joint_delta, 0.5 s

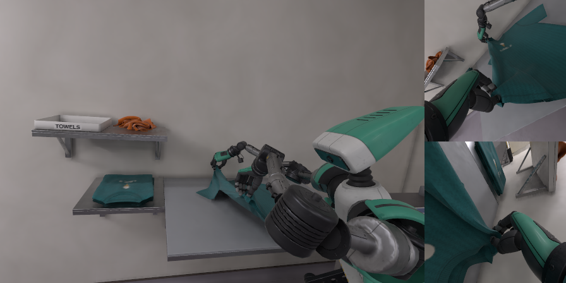R joints 70 64 -31 67 67 -60 -42, 660 -572 924, 26 -40 -88, 91 41 8, 0, tips 16 43 122, 20 58 126, 4 57 126, -13 50 122, -28 52 109. L joints 127 36 -88 120 90 -58 25, 428 -56 1006, 15 -2 -99, -43 90 -8, 0, tips 15 -44 122, 18 -59 125, 4 -58 125, -13 -53 121, -28 -54 109. Torso joints 153. Base. Camera 389 776 1354, 22 -96 -19, -97 -24 9

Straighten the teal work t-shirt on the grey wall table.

R529492495498484483513500t504526486i500478491m501489495r500500500l500500500 L523500542469547466461500t504475487i502519493m501509496r500500500l500500500 B500500500
